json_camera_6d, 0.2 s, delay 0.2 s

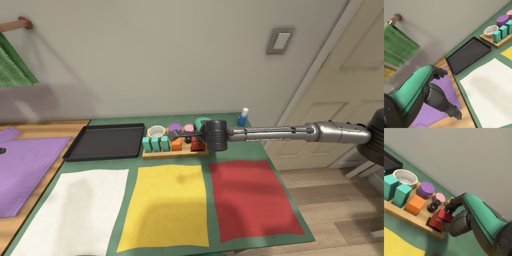R 26 40 546, -5 56 83, -7 -83 56, 22, tips 15 28 124, 24 64 125, 6 65 125, -10 42 56, -22 42 51. L -457 92 289, -2 72 69, 9 69 -72, 96, tips 15 12 123, 21 -106 124, 4 -106 125, -13 -107 122, -28 -104 102. Base. Head -5 36. Camera 1283, 1 -72 -70
{"right": {"position": [0.026, 0.040, 0.546], "rotation": [-0.997, 0.030, -0.075, -0.067, -0.826, 0.559], "gripper": 0.022, "thumb": [0.015, 0.028, 0.124], "index": [0.024, 0.064, 0.125], "middle": [0.006, 0.065, 0.125], "ring": [-0.010, 0.042, 0.056], "little": [-0.022, 0.042, 0.051]}, "left": {"position": [-0.457, 0.092, 0.289], "rotation": [0.996, -0.044, 0.076, 0.086, 0.691, -0.717], "gripper": 0.096, "thumb": [0.015, 0.012, 0.123], "index": [0.021, -0.106, 0.124], "middle": [0.004, -0.106, 0.125], "ring": [-0.013, -0.107, 0.122], "little": [-0.028, -0.104, 0.102]}, "base": [0.000, 0.000, 0.000], "head": [-0.087, 0.630]}

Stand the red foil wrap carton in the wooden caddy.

{"right": {"position": [0.025, 0.046, 0.551], "rotation": [-0.996, 0.020, -0.084, -0.064, -0.827, 0.559], "gripper": 0.007, "thumb": [0.017, 0.045, 0.120], "index": [0.023, 0.056, 0.123], "middle": [0.006, 0.058, 0.122], "ring": [-0.011, 0.042, 0.056], "little": [-0.021, 0.042, 0.051]}, "left": {"position": [-0.456, 0.092, 0.289], "rotation": [0.996, -0.044, 0.076, 0.086, 0.691, -0.718], "gripper": 0.096, "thumb": [0.015, 0.012, 0.123], "index": [0.021, -0.106, 0.124], "middle": [0.004, -0.106, 0.125], "ring": [-0.013, -0.107, 0.122], "little": [-0.028, -0.104, 0.102]}, "base": [0.000, 0.000, 0.000], "head": [-0.087, 0.628]}
